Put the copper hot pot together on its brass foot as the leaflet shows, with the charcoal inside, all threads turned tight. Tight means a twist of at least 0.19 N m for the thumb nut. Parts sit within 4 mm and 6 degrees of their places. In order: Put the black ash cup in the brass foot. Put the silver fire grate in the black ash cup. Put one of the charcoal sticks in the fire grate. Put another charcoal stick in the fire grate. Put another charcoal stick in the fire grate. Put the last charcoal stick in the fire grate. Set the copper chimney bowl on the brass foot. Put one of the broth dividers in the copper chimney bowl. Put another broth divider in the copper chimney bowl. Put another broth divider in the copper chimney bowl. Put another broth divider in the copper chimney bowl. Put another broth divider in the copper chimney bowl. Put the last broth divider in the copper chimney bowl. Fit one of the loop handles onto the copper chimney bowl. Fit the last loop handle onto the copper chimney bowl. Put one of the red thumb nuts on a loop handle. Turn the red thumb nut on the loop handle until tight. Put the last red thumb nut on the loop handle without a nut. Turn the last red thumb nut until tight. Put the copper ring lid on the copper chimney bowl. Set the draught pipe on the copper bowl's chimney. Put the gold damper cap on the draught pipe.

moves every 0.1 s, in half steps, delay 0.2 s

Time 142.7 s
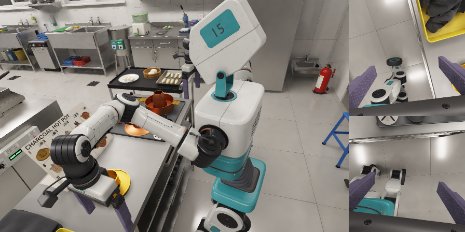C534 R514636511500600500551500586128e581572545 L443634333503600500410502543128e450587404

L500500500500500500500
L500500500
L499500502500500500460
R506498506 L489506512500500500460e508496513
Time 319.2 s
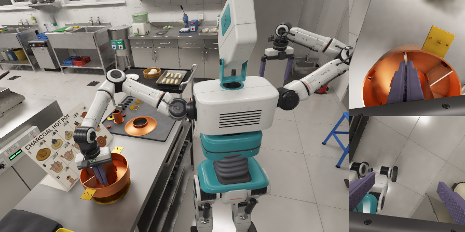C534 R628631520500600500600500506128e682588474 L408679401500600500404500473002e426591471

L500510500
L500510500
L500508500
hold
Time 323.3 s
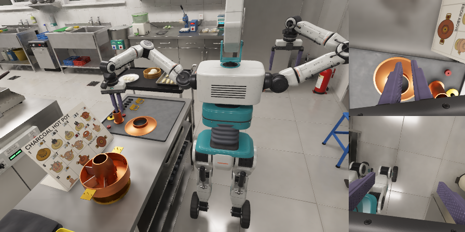C534 R655631553499600500597501475128e692588492 L409654507500600499400500503018e451587567

L499500497
hold
hold
hold
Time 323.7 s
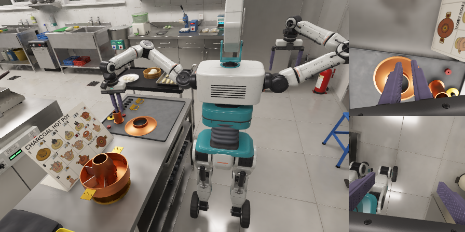C534 R654631552500600500597500475128e692588492 L409655506500600500400500503018e451587568

hold
L496506517500510500500
L489514538500522500500
L482522563500536500500
L476530585500548500500
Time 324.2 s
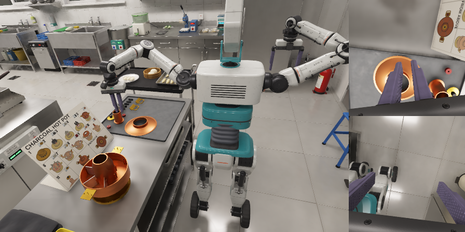C534 R654631552500600500597500475128e692588492 L408655507500600500400500506018e451587569

L471538604500558500500
L467542613500564500500
L466542615500568500500
L468542616502568501500
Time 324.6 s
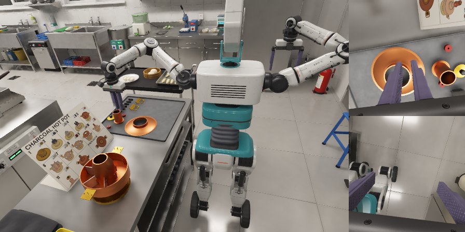C534 R654631553500600500597500475128e692588492 L403661525500600500408500540018e458586575

L467542617502566501500
L467542617502566501500
L467542617502566501500
L465544616502566501500
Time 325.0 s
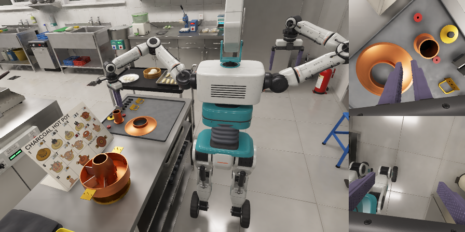C534 R654631553500600500597500475128e692588492 L397670547501600499435501576018e462587580

L465544616502568501500
L467542613502566501500
L468538604502560501500
L473532590502552501500
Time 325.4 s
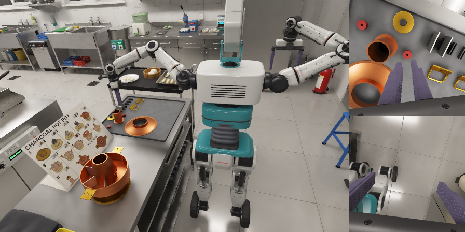C534 R654631553500600500597500475128e692588492 L388680576500600499487501599018e460593582

L480524566503538499500
L485516540503524499500
L490508518502512501500
hold
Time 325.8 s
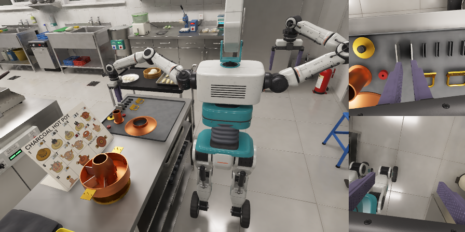C534 R654631553500600500597500475128e692588492 L382688596501600499526501597018e454603581

hold
hold
L500500500
hold
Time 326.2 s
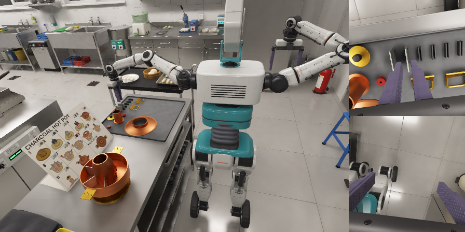C534 R654631553500600500597500475128e692588492 L381689598500600499531501595018e452605580

L499500497
hold
hold
hold
L499516502
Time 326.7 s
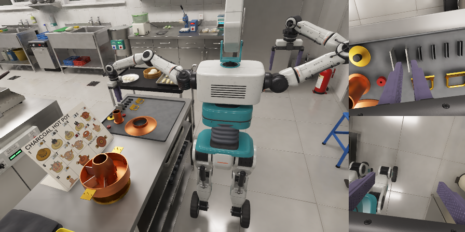C534 R654631553500600500597500475128e692588492 L381689598500600500531500595018e452605580

L499530502
L499540502
L499540502
L499536502
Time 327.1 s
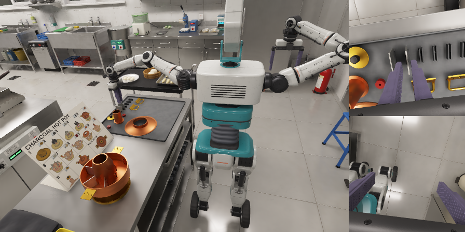C534 R654631553500600500597500475128e692588492 L381693598500600499531501595018e452607580

L499526502
L500514500
hold
hold
